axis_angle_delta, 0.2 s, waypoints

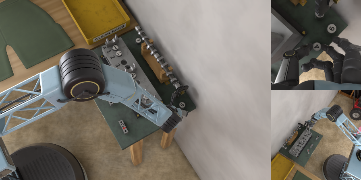R 826 -171 854, 30 28 -91, 62 -79 -4, 24, tips 0 -21 176, 30 60 178, 0 26 180, -30 -25 119. Base. Camera 457 -496 2252, 20 34 -92, 85 -53 -1

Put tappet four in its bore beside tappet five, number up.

position: -0.7 -0.6 1.9; rotation: 0.24 0.97 0.00 0.1; gripper: 0.9; thumb: 0.0 1.2 -0.4; index: 0.0 0.1 0.0; middle: 0.0 -1.7 -0.5; ring: 0.0 0.0 0.0
base: 0.0 0.0 0.0
